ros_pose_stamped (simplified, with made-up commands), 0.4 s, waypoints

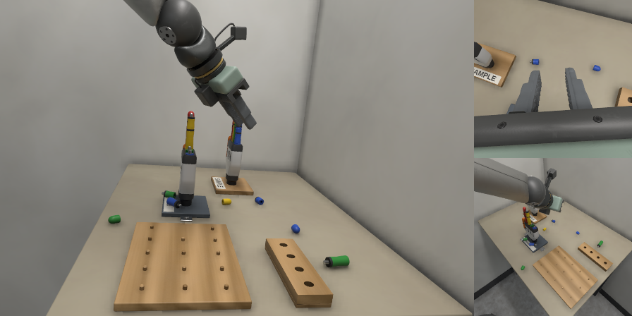R 707 28 210, 63 30 -72, 42 -91 -1, 29. Base. Camera 577 -678 281, 17 96 -20, 98 -15 10
pose: {position: {x: 0.7068, y: 0.0283, z: 0.2104}, orientation: {x: -0.905, y: -0.199, z: -0.366, w: 0.087}}
gripper: {position: 0.0290}
base: {forward: 0.0000, left: 0.0000, turn_left: 0.000}

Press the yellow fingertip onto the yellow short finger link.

pose: {position: {x: 0.7135, y: 0.0612, z: 0.1430}, orientation: {x: -0.974, y: -0.141, z: -0.175, w: 0.015}}
base: {forward: 0.0000, left: -0.0001, turn_left: 0.000}
